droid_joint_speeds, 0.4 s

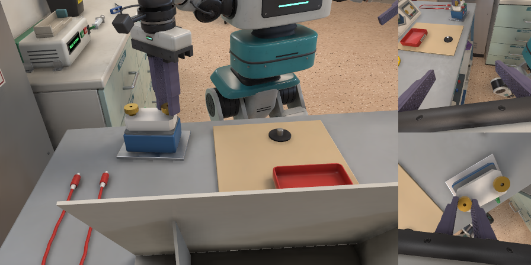R joints -22 124 21 87 -59 87 72, 434 -466 104, 0 0 -100, -90 -45 0, 27. L joints 74 48 -44 94 124 -87 141, 451 110 188, -9 -82 -56, -100 4 9, 128. Torso joints 239. Camera 1065 -589 449, -80 24 -55, 32 95 -6

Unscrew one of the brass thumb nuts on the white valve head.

[-0.11, -0.14, 0.26, 0.00, -0.16, 0.14, -1.86, 0.87, 0.00, 0.00, 0.00, 0.00, 0.00, 0.00, 0.00, 0.00, 0.000]
